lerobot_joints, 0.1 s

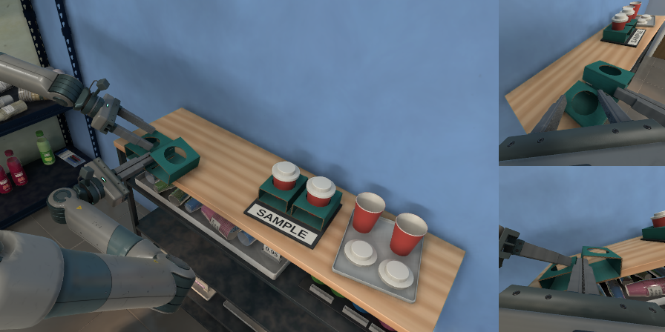R joints 41 10 -87 108 -50 -98 -73, 615 32 56, 100 -9 0, -8 -90 -42, 2. L joints 85 47 -104 110 52 -28 -145, 683 97 64, 51 -59 -63, -76 -65 0, 77. Torso joints 639. Base. Camera 51 -647 724, 67 40 -63, 55 -83 6
{"right_j1.pos": 40.8, "right_j2.pos": 10.2, "right_j3.pos": -86.5, "right_j4.pos": 108.3, "right_j5.pos": -49.6, "right_j6.pos": -97.8, "right_j7.pos": -73.5, "right_grip.pos": 2, "left_j1.pos": 85.4, "left_j2.pos": 46.6, "left_j3.pos": -104.0, "left_j4.pos": 110.4, "left_j5.pos": 52.5, "left_j6.pos": -27.7, "left_j7.pos": -144.7, "left_grip.pos": 60, "t1.pos": 639.0, "forward.pos": 0.0, "left.pos": 0.0, "turn_left.pos": 0.0}

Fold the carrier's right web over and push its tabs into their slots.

{"right_j1.pos": 43.4, "right_j2.pos": 10.0, "right_j3.pos": -91.2, "right_j4.pos": 105.8, "right_j5.pos": -47.3, "right_j6.pos": -99.9, "right_j7.pos": -87.4, "right_grip.pos": 3, "left_j1.pos": 85.4, "left_j2.pos": 46.3, "left_j3.pos": -104.6, "left_j4.pos": 110.0, "left_j5.pos": 53.1, "left_j6.pos": -28.1, "left_j7.pos": -145.0, "left_grip.pos": 60, "t1.pos": 638.0, "forward.pos": 0.1, "left.pos": 0.0, "turn_left.pos": 0.0}
